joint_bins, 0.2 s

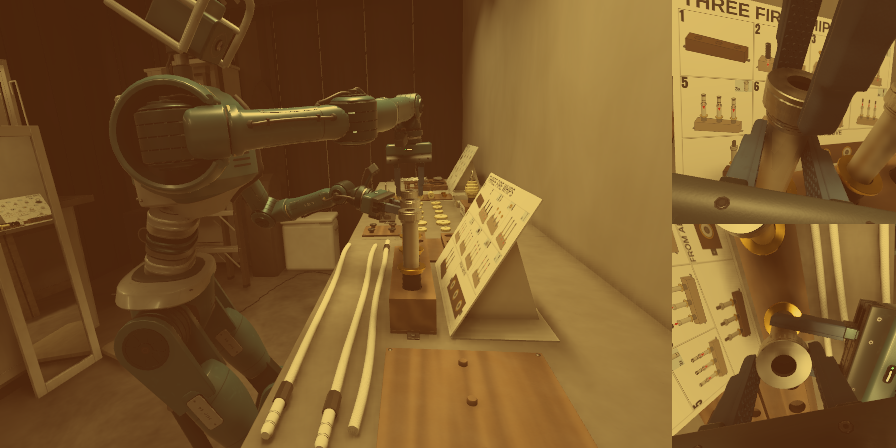R joints 91 -12 -83 46 -94 96 164, 526 98 232, 0 1 -100, -96 28 0, 45. L joints 15 34 -30 114 -145 29 3, 529 95 179, 77 -60 -22, -61 -79 -1, 31. Torso joints 414. Base. Camera 229 -871 388, 10 97 -23, 99 -12 -7

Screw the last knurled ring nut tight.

128 127 127 127 128 128 128 138 128 128 128 128 128 128 128 0 128 128 128 128
